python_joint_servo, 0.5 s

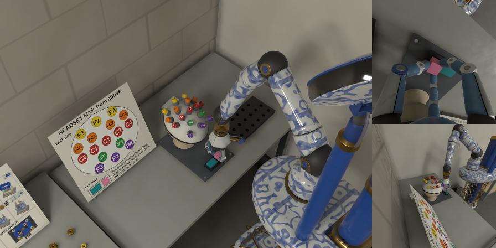R joints 8 49 22 117 -43 22 -52, 442 80 790, -2 3 -100, -16 99 3, 24, tips 0 -18 144, 20 10 146, -18 9 146. Torso joints 576. Base. Camera -300 816 2331, 49 -37 -79, -61 -79 -1
arm.servo_j([0.148, 0.859, 0.390, 2.048, -0.748, 0.390, -0.899])
arm.gripper.move(0.024)
arm.move_thumb(0.000, -0.018, 0.144)
arm.move_index(0.020, 0.010, 0.146)
arm.move_middle(-0.018, 0.009, 0.146)
torso.move(0.576)
base.move(0.000, 0.000, 0.000)

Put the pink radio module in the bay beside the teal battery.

arm.servo_j([0.128, 0.889, 0.364, 2.036, -0.763, 0.365, -0.886])
arm.gripper.move(0.010)
arm.move_thumb(0.000, -0.008, 0.140)
arm.move_index(0.002, 0.003, 0.137)
arm.move_middle(-0.001, 0.002, 0.137)
